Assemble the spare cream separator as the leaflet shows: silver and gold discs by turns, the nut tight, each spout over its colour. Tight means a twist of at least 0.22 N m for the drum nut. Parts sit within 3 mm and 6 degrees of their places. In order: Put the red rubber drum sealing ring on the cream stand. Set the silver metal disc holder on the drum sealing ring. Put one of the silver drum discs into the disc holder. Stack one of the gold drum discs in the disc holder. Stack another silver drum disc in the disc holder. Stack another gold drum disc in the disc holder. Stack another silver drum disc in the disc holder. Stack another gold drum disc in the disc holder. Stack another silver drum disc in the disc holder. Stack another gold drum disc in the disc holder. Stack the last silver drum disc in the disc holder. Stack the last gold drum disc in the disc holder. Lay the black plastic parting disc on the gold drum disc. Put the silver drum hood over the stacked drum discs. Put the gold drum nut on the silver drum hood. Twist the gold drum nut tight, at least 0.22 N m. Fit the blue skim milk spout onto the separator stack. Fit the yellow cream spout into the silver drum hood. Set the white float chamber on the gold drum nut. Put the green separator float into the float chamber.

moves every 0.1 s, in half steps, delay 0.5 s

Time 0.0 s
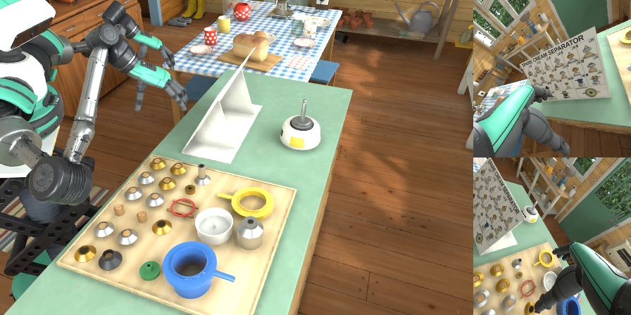C539 R451628464500600500598500522096t515488623i521606624m504606625r487607622l472604602e409633394 L427647559500600500402500479096t515512623i521394624m504394625r487393622l472396602e363647612

hold
B499498498
B495493494
B490485489
B486477483
B482471477
B477465473
B474461470
B472458467
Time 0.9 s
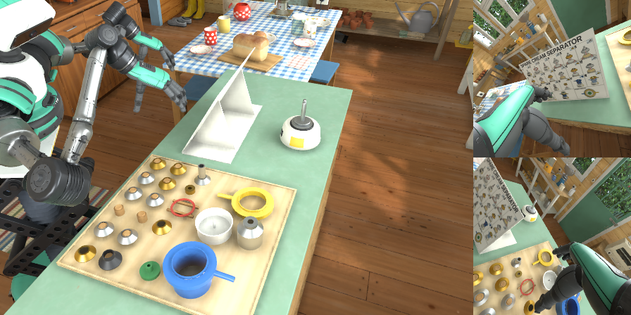C539 R450629461500600499598500521096t515488623i521606624m504606625r487607622l472604602e408633392 L427647557500600500402500480096t515512623i521394624m504394625r487393622l472396602e364647611

B471456465
B470455464
B471456465
B473458467
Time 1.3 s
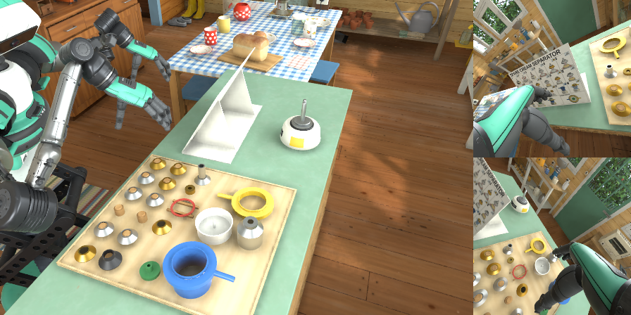C539 R442629438500600500599500514096t515488623i521606624m504606625r487607622l472604602e397633375 L426647535500600500401500487096t515512623i521394624m504394625r487393622l472396602e366647596

B475462471
B478467474
B482473479
B487479484
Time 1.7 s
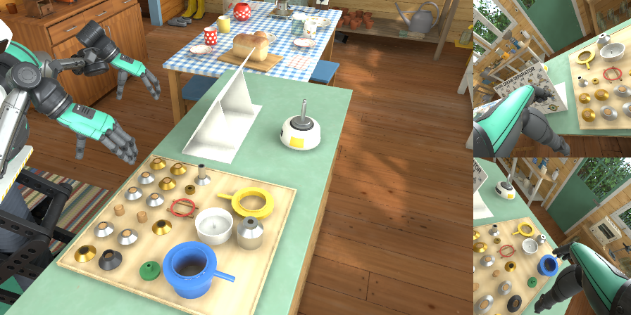C539 R429628411500600500600500505096t515488623i521606624m504606625r487607622l472604602e377633349 L422647509500600500400500495096t515512623i521394624m504394625r487393622l472396602e368647572

B492487490
B497494495
B498494496
B497487491
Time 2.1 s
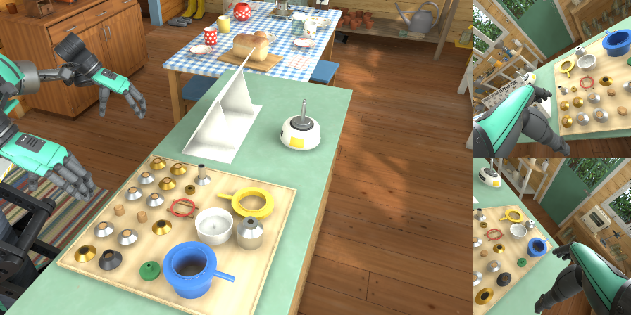C539 R415629385500600500600500497096t515488623i521606624m504606625r487607622l472604602e357633328 L416647483500600500400500504096t515512623i521394624m504394625r487393622l472396602e367647551

B494478485
B491469480
L495496488 B488462475
B487456471
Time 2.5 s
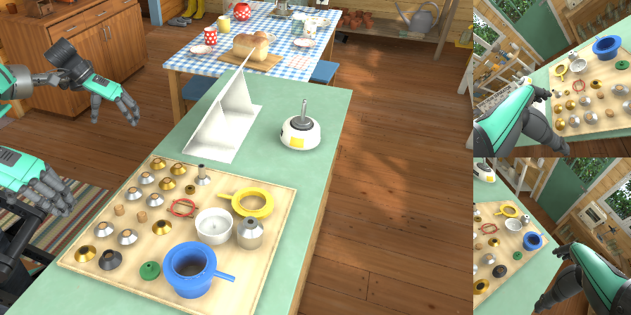C539 R408628375500600500600500493096t515488623i521606624m504606625r487607622l472604602e349633320 L413647473501600500400500507096t515512623i521394624m504394625r487393622l472396602e367647543

B485452467
B484449465
B484448464
R496498498 B484448465
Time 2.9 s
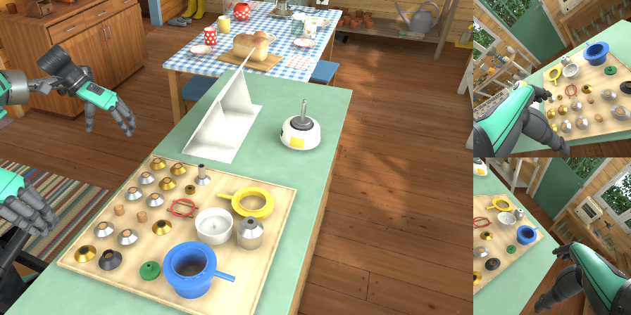C539 R402628361500600500599500489096t515488623i521606624m504606625r487607622l472604602e342633310 L411647459500600500401500512096t515512623i521394624m504394625r487393622l472396602e368647532

B484451467
B486455469
B488460473
B490467478
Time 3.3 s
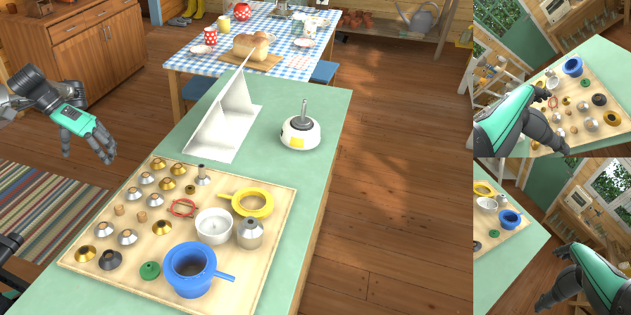C539 R389629336500600500598500480096t515488623i521606624m504606625r487607622l472604602e322633288 L406647433500600500402500520096t515512623i521394624m504394625r487393622l472396602e368647507

B493475483
B496484489
B498492495
hold
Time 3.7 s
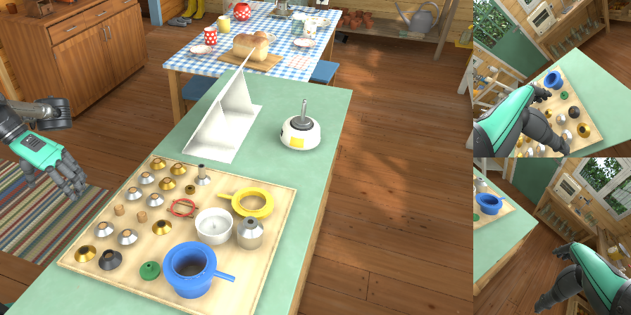C539 R368628305500600500595500470096t515488623i521606624m504606625r487607622l472604602e300633268 L395647400500600500405500531096t515512623i521394624m504394625r487393622l472396602e367647481

hold
hold
hold
hold
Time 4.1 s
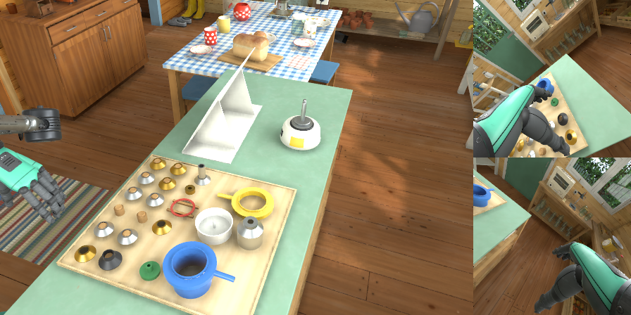C539 R359629293500600500594500466096t515488623i521606624m504606625r487607622l472604602e287633257 L390647386501600500406500534096t515512623i521394624m504394625r487393622l472396602e365647466

hold
hold
hold
B500498503
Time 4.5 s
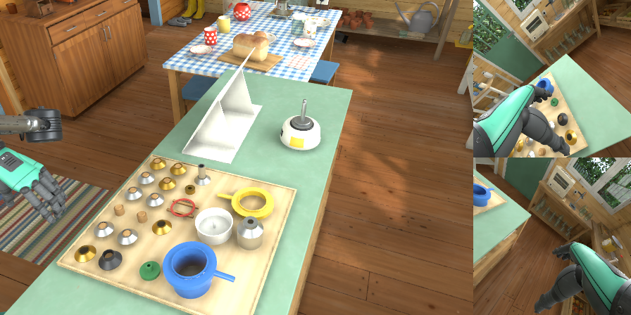C539 R359628294500600500594500466096t515488623i521606624m504606625r487607622l472604602e287633257 L390647387500600500406500535096t515512623i521394624m504394625r487393622l472396602e365647466

B500494509
B500489517
B500485524
B501480531
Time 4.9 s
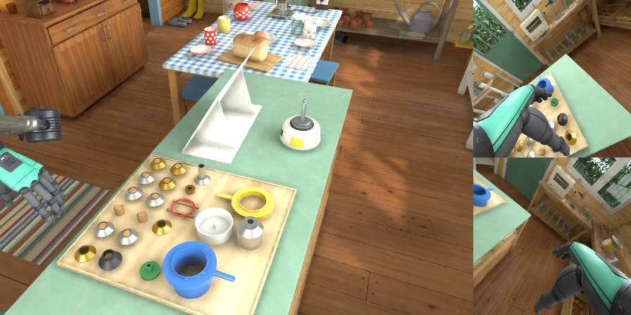C539 R359628294500600500594500466096t515488623i521606624m504606625r487607622l472604602e287633257 L390647387500600500406500535096t515512623i521394624m504394625r487393622l472396602e365647466

B501476538
B501472544
B501468550
B502464556
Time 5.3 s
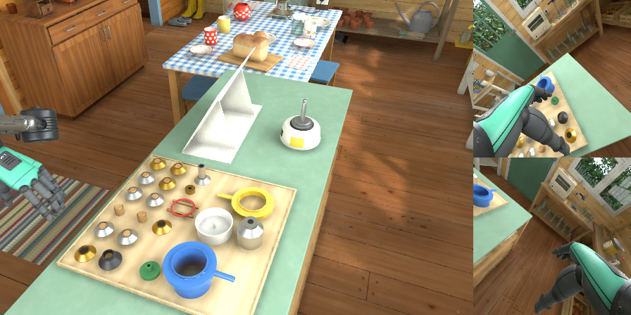C539 R361628294500600500595500468096t515488623i521606624m504606625r487607622l472604602e289633255 L390647388500600500405500532096t515512623i521394624m504394625r487393622l472396602e362647466

B502461562
B502457567
B503454572
B503452576
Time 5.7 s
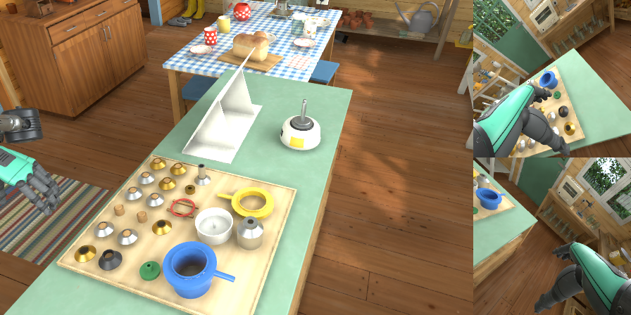C539 R368628295500600500598500480096t515488623i521606624m504606625r487607622l472604602e300633248 L385647391500600500402500521096t515512623i521394624m504394625r487393622l472396602e350647466

B504450580
B504448583
B504446585
B504445587
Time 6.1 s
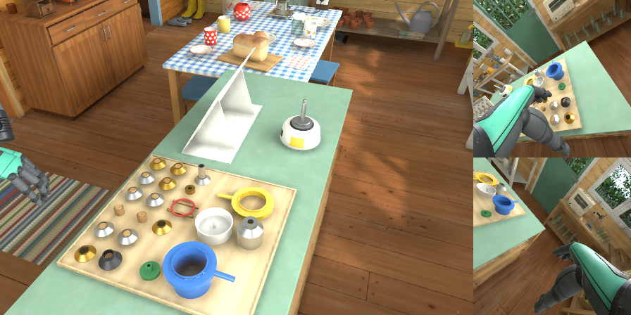C539 R378628297500600500600500498096t515488623i521606624m504606625r487607622l472604602e318633240 L377647395500600500400500503096t515512623i521394624m504394625r487393622l472396602e330647463

B504444588
B504443589
B504443589
B505443590
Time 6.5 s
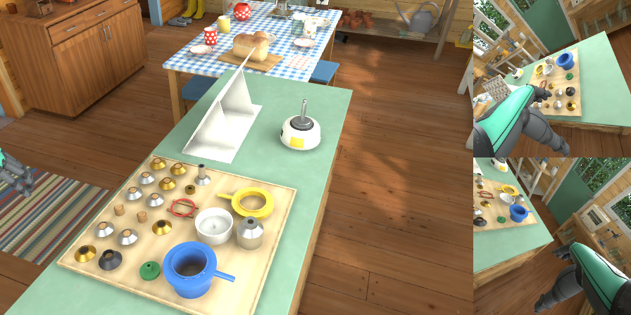C539 R390628303500600500598500521096t515488623i521606624m504606625r487607622l472604602e345633234 L367647399500600500402500479096t515512623i521394624m504394625r487393622l472396602e306647454

B505444588
B504445587
B504447584
B504449582
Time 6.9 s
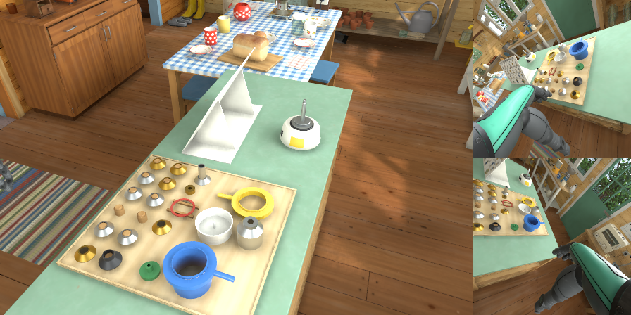C539 R401628312500600500589500545096t515488623i521606624m504606625r487607622l472604602e374633234 L354647399500600500410500456096t515512623i521394624m504394625r487393622l472396602e282647437

B504451578
B503453574
B503455570
B502458566
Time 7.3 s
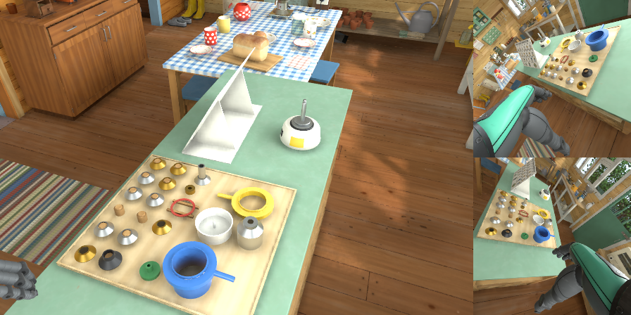C539 R409629324500600500575500566096t515488623i521606624m504606625r487607622l472604602e403633242 L343647396500600500424500435096t515512623i521394624m504394625r487393622l472396602e263647415

B502462560
B501466554
B501469548
B501473543
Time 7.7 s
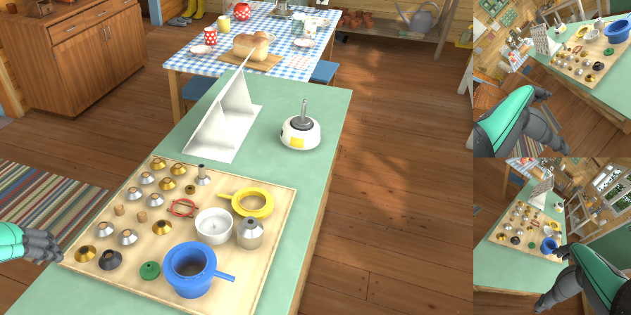C539 R414629336500600500559500581096t515488623i521606624m504606625r487607622l472604602e427633255 L333647392500600500441500420096t515512623i521394624m504394625r487393622l472396602e251647393

B501477536
B501482529
B500486521
B500491514
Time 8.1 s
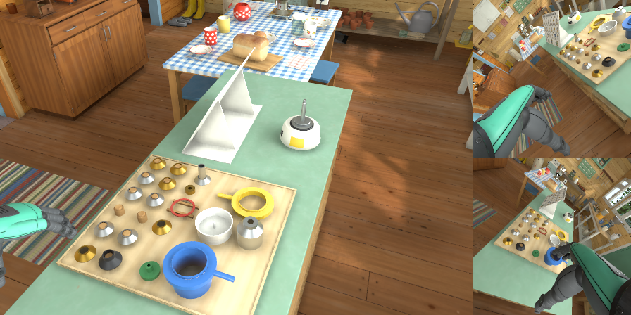C539 R416629346500600500544500590096t515488623i521606624m504606625r487607622l472604602e443633268 L327647387500600500455500411096t515512623i521394624m504394625r487393622l472396602e246647373

B500495507
B500497502
B500494500
B500489500
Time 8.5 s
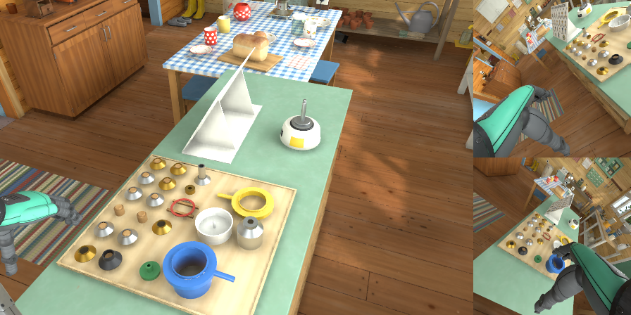C539 R416629352500600500535500594096t515488623i521606624m504606625r487607622l472604602e451633278 L324647384500600500464500407096t515512623i521394624m504394625r487393622l472396602e244647361

B500482500
B500476500
B500470500
B500466500
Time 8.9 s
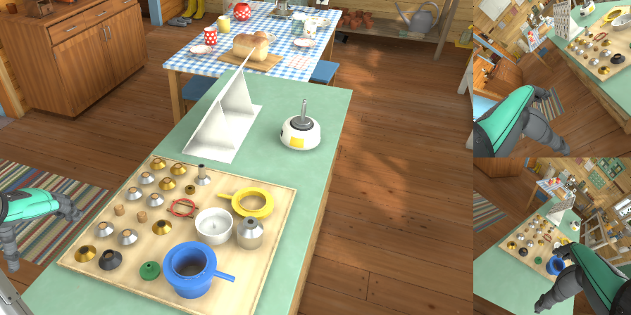C539 R416628353500600500534500594096t515488623i521606624m504606625r487607622l472604602e454633280 L323647384500600500466500406096t515512623i521394624m504394625r487393622l472396602e244647358

B500461500
B500456500
B500450500
B500446500
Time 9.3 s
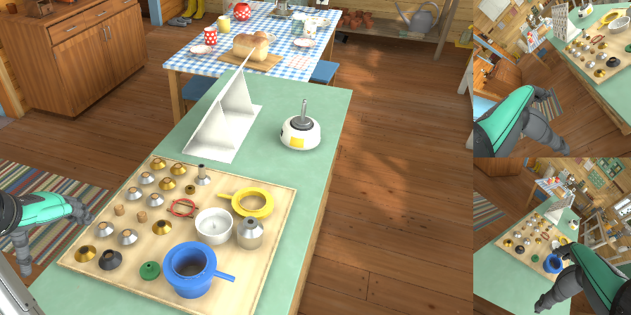C539 R424628350500600500534500594096t515488623i521606624m504606625r487607622l472604602e460633278 L331647381500600500466500406096t515512623i521394624m504394625r487393622l472396602e250647355

B500443500
B500440500
B500437500
B500435500
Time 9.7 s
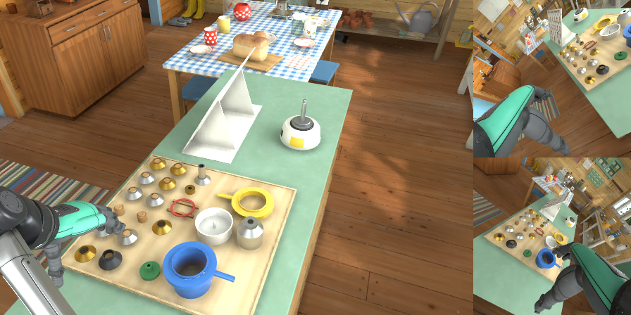C539 R439628345500600500534500594096t515488623i521606624m504606625r487607622l472604602e475633273 L346647375500600500466500406096t515512623i521394624m504394625r487393622l472396602e265647350

B500433500
B500432500
B500431500
B500431500
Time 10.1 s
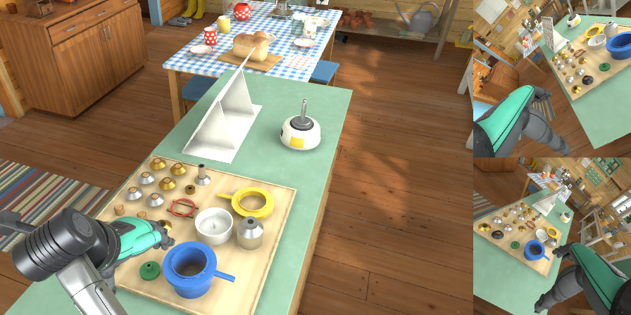C539 R462628336500600500534500594096t515488623i521606624m504606625r487607622l472604602e497633265 L369647367500600500466500406096t515512623i521394624m504394625r487393622l472396602e287647342

B500431500
B500432500
B500433500
B500435500
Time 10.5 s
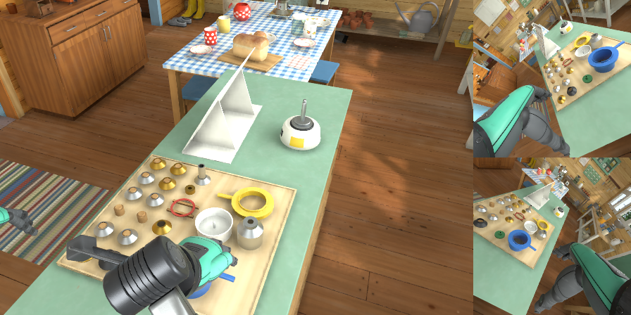C539 R488629327500600500534500594096t515488623i521606624m504606625r487607622l472604602e522633256 L395647358500600500466500406096t515512623i521394624m504394625r487393622l472396602e313647333

B500438500
B500441500
B500444500
B500447500
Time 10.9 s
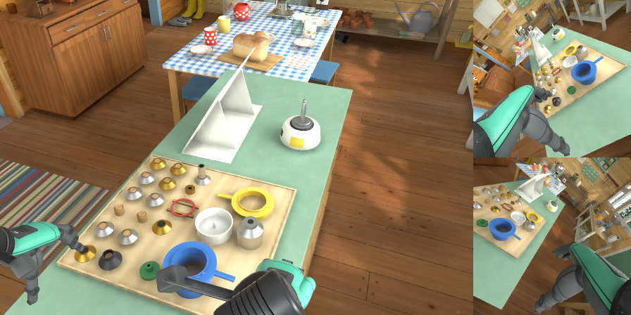C539 R515628317500600500534500594096t515488623i521606624m504606625r487607622l472604602e549633246 L422647348500600500466500406096t515512623i521394624m504394625r487393622l472396602e340647323

B500452500
B500456500
B500461500
B500466500
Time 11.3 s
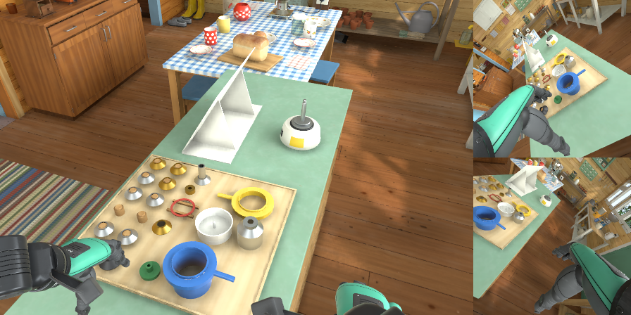C539 R536629310500600500534500594096t515488623i521606624m504606625r487607622l472604602e573633237 L443647340500600500466500406096t515512623i521394624m504394625r487393622l472396602e364647315

B500472499
B500478500
B500484500
B500489500
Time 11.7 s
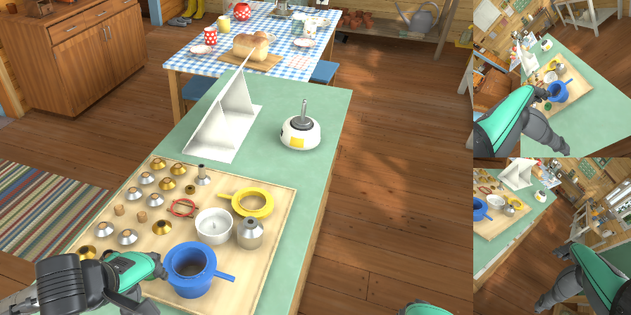C539 R557629302500600500534500594096t515488623i521606624m504606625r487607622l472604602e592633230 L464647333500600500466500406096t515512623i521394624m504394625r487393622l472396602e383647308

hold
B500497503
B500495509
B500490516
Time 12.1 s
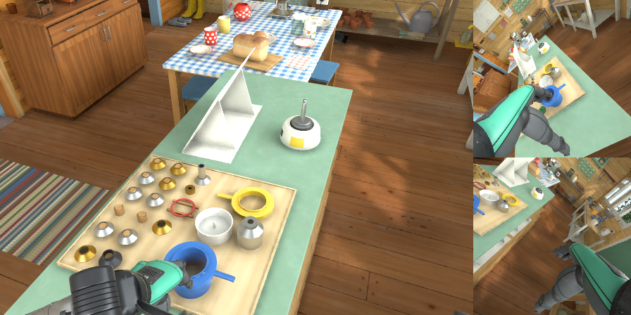C539 R568629298500600500534500594096t515488623i521606624m504606625r487607622l472604602e604633226 L475647329500600500466500406096t515512623i521394624m504394625r487393622l472396602e395647304

B501486523
B501482530
B502478537
B502474544
